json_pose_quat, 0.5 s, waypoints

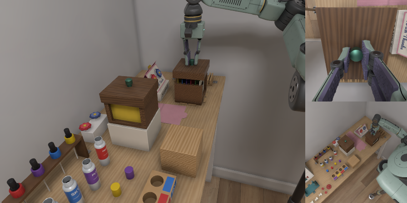R 591 -259 177, 0 1 -100, 100 -1 0, 20. Base. Camera 426 545 497, 35 -77 -53, -93 -36 -9
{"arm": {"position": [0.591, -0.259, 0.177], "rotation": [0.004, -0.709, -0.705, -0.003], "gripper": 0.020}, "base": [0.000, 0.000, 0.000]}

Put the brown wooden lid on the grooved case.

{"arm": {"position": [0.593, -0.262, 0.169], "rotation": [0.001, -0.709, -0.705, -0.002], "gripper": 0.011}}
